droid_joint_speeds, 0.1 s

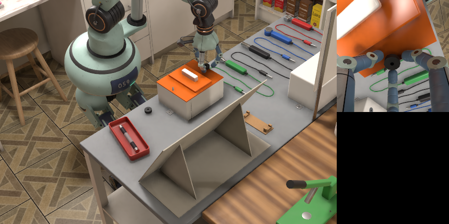R joints -17 8 109 -4 51 -98, 402 118 114, 1 0 -100, -45 89 -1, 36, tips 0 -26 147, 22 13 146, -22 13 146. Torso joints 144. Base. Camera 1427 -918 1218, -57 47 -67, 68 73 -7

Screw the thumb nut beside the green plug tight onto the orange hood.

[-0.02, 0.00, 0.01, -0.04, 0.00, -2.06, 0.74, 0.000, 0.000, 0.000, 0.000, 0.000, 0.000, 0.000, 0.000, 0.000, 0.000, 0.000, 0.000, 0.00]
